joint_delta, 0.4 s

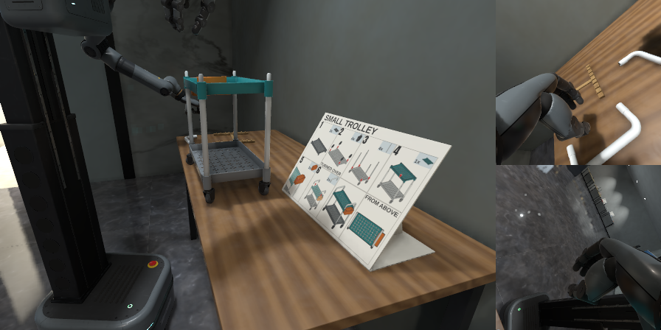R joints 113 54 -120 91 133 -108 167, 486 -261 493, -31 14 -94, -66 -74 11, 25, tips 17 26 123, 25 68 124, 6 68 124, -13 41 67. L joints -40 38 4 97 22 -19 24, 293 551 137, 8 4 -100, -94 -34 -9, 36, tips 17 -21 124, 26 -73 125, 6 -73 124, -13 -41 66. Torso joints 853. Base. Camera 643 -893 413, -4 94 -35, 100 5 0

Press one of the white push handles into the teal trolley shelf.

R499499500498500500499499t500501500i500499500m500500499r500500500 L470462509449499529500499t500500500i500501500m500500500r500500499 B500500500
